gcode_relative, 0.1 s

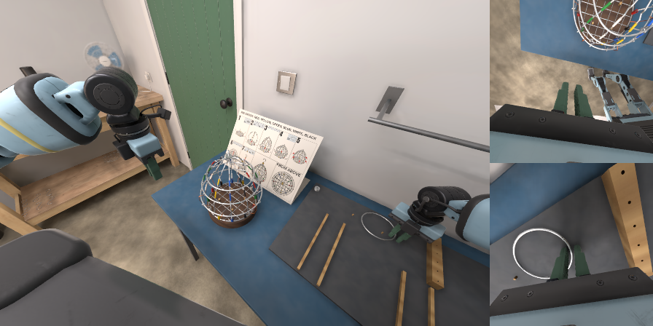R 584 -392 21, 0 0 -100, -62 -79 0, 13. L 388 351 283, 0 0 -100, -39 -92 0, 13. Base. Head 18 40. Camera 163 27 583, 73 24 -64, 31 -95 0

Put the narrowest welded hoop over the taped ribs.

T1 G91 G1 X0.4 Y0.6 Z-0.3 A0.1 B-0.1 C0.0 S0.0
